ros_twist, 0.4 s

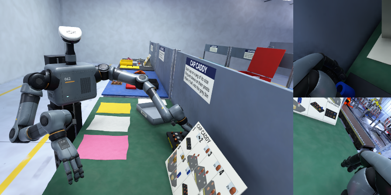R 568 -274 130, 0 0 -100, 100 0 0, 96, tips 17 -13 122, 29 106 123, 6 107 125, -18 107 121. L 768 368 56, 0 2 -100, -93 -37 -1, 39, tips 17 -19 124, 26 -75 125, 6 -74 125, -13 -40 67. Base. Camera 1164 -517 665, -62 71 -33, 74 67 6

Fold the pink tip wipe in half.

right_twist: {linear: {x: -0.001, y: 0.003, z: 0.000}, angular: {x: 0.00, y: 0.00, z: 0.01}}
right_gripper: {position: 0.085}
right_thumb: {thumb_x: 0.000, thumb_y: 0.025, thumb_z: 0.004}
right_index: {index_x: -0.003, index_y: -0.026, index_z: 0.003}
right_middle: {middle_x: 0.000, middle_y: -0.027, middle_z: 0.000}
right_ring: {ring_x: 0.003, ring_y: -0.027, ring_z: 0.000}
left_twist: {linear: {x: 0.001, y: 0.001, z: 0.019}, angular: {x: -0.02, y: 0.00, z: 0.00}}
left_gripper: {position: 0.054}
left_thumb: {thumb_x: 0.000, thumb_y: 0.020, thumb_z: 0.000}
left_index: {index_x: 0.002, index_y: -0.020, index_z: 0.000}
left_middle: {middle_x: 0.000, middle_y: -0.022, middle_z: 0.000}
left_ring: {ring_x: 0.000, ring_y: 0.000, ring_z: 0.000}
cmd_vel: {linear: {x: 0.000, y: 0.000}, angular: {z: 0.000}}
